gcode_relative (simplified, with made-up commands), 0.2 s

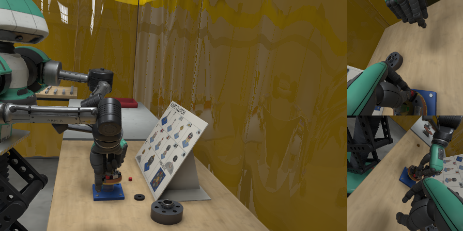R 419 -378 992, 0 -1 -100, -18 98 -1, 12, tips 15 28 124, 15 66 125, 6 44 74, -10 40 67, -21 40 59. L 421 -191 950, 0 0 -100, -74 68 0, 0, tips 14 -42 124, 17 -51 126, 6 -44 69, -10 -40 61, -21 -39 55. Base. Camera 532 -1151 1337, 8 98 -20, 99 -6 9

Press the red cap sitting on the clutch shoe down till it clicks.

T1 G91 G1 X0.0 Y0.0 Z0.0 A0.0 B0.0 C0.0 S12.4
T2 G91 G1 X-0.4 Y0.9 Z-4.7
T2 M100 (thumb) 0.5 -1.0 -0.5
T2 M100 (index) 0.5 1.0 -0.9
T2 M100 (middle) 0.0 -0.1 -2.8
T2 M100 (ring) 0.1 0.1 -2.2
T2 M100 (little) -0.3 -1.0 -1.5
